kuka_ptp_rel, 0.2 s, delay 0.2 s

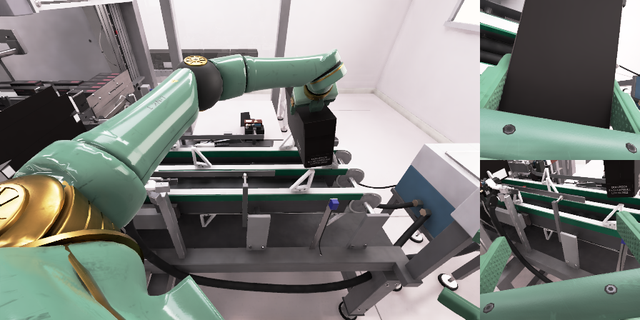R joints 31 45 -26 128 -95 57 -54, 389 -68 1202, 17 97 -19, 98 -16 8, 110. L joints 101 32 -100 63 -144 84 62, 702 341 1178, 56 36 -75, 69 -70 19, 87. Torso joints 425. Camera 101 60 1473, 55 54 -63, 70 -71 0

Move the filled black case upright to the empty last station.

R: PTP_REL {A1 0.42, A2 0.65, A3 -0.22, A4 0.77, A5 0.14, A6 -0.76, A7 0.63}
L: PTP_REL {A1 2.86, A2 0.25, A3 -0.21, A4 0.55, A5 0.71, A6 1.85, A7 -1.55}
L: GRIP(76.8)
SET_torso({t1 -18.8})
